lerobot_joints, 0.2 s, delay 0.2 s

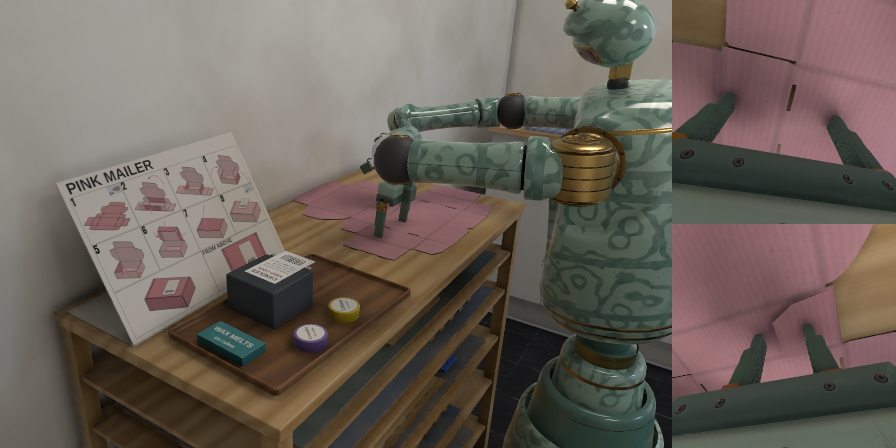R joints 90 21 -88 64 114 -96 77, 611 -131 23, 6 8 -100, -8 -99 -8, 44. L joints 94 14 -98 84 109 -93 99, 526 34 16, 10 0 -99, -1 -100 0, 110. Torso joints 301. Base. Camera -127 1254 606, 51 -76 -39, -83 -56 2
{"right_j1.pos": 90.2, "right_j2.pos": 20.6, "right_j3.pos": -88.4, "right_j4.pos": 64.2, "right_j5.pos": 113.5, "right_j6.pos": -95.7, "right_j7.pos": 77.0, "right_grip.pos": 40, "left_j1.pos": 94.5, "left_j2.pos": 14.3, "left_j3.pos": -98.5, "left_j4.pos": 84.0, "left_j5.pos": 109.4, "left_j6.pos": -93.5, "left_j7.pos": 98.8, "left_grip.pos": 100, "t1.pos": 301.1, "forward.pos": 0.0, "left.pos": 0.0, "turn_left.pos": 0.0}

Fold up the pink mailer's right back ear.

{"right_j1.pos": 94.9, "right_j2.pos": 24.5, "right_j3.pos": -89.2, "right_j4.pos": 67.1, "right_j5.pos": 118.9, "right_j6.pos": -98.9, "right_j7.pos": 77.4, "right_grip.pos": 40, "left_j1.pos": 93.9, "left_j2.pos": 14.1, "left_j3.pos": -98.7, "left_j4.pos": 83.7, "left_j5.pos": 108.9, "left_j6.pos": -93.2, "left_j7.pos": 98.7, "left_grip.pos": 100, "t1.pos": 299.7, "forward.pos": 0.0, "left.pos": -0.1, "turn_left.pos": 0.0}
